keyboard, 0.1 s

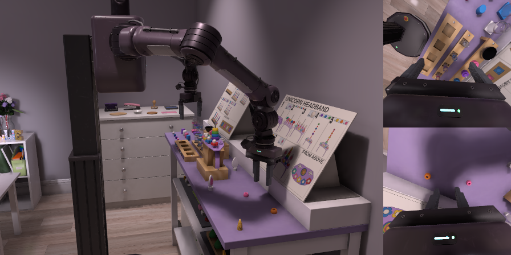R 234 424 1031, 1 100 3, -70 -1 72, 37. L -7 330 1673, 0 100 0, 75 0 66, 110. Base. Camera 514, 0 23 97, 100 1 0

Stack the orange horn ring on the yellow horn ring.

R> d8 f11 s17 e2
